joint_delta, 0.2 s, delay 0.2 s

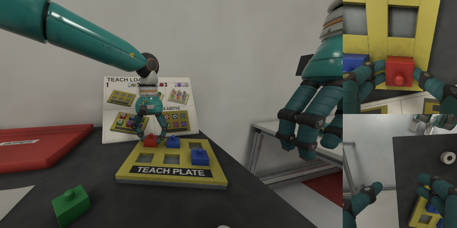R joints 111 74 -98 122 -76 72 137, 382 -202 145, 0 2 -100, -32 95 2, 56, tips 0 -37 145, 12 36 147, -12 35 147. L joints 99 38 -95 68 -77 72 139, 560 112 50, 0 -1 -100, -2 100 -1, 38, tips 0 27 145, 12 -28 146, -12 -28 146. Torso joints 481. Base. Head 5 15. Camera 201 8 235, 96 8 -26, 9 -100 0

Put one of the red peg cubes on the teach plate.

R500500500500500500500501t500500500i500500500m500500500 L495497498497497495499485t500481494i500515496m500515496 B500500500
